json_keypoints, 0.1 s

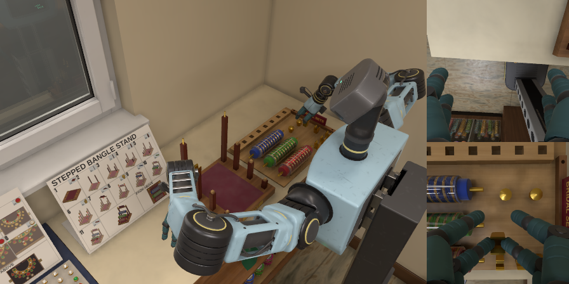R 426 -523 138, 37 -3 -93, -6 -100 0, 30, tips 19 -23 131, 19 23 131, -19 12 128, -19 -12 128. L 367 299 256, 0 0 -100, 0 -100 0, 112, tips 19 66 131, 19 -66 131, -19 -66 131, -19 66 131. Base. Camera -126 751 1174, 48 -57 -66, -76 -65 0
{"right": {"points": [381.2, -520.2, 249.7, 427.3, -498.6, 138.3, 424.2, -548.1, 138.4], "thumb": [18.6, -22.8, 131.1], "index": [18.6, 22.9, 131.3], "middle": [-18.6, 11.6, 128.1], "ring": [-18.6, -11.7, 128.2]}, "left": {"points": [367.6, 299.0, 376.3, 367.4, 233.2, 256.3, 367.4, 364.9, 256.4], "thumb": [18.6, 66.1, 131.0], "index": [18.6, -66.2, 131.0], "middle": [-18.6, -66.2, 131.0], "ring": [-18.6, 66.2, 131.0]}, "base": [0.0, 0.0, 0.000]}

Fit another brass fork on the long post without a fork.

{"right": {"points": [402.2, -460.9, 274.0, 448.2, -438.8, 162.5, 445.1, -488.6, 162.6], "thumb": [18.6, -23.1, 131.4], "index": [18.6, 23.2, 131.3], "middle": [-18.6, 1.2, 123.4], "ring": [-18.6, -1.3, 123.6]}, "left": {"points": [367.7, 299.0, 376.1, 367.6, 233.1, 256.2, 367.6, 364.8, 256.0]}}
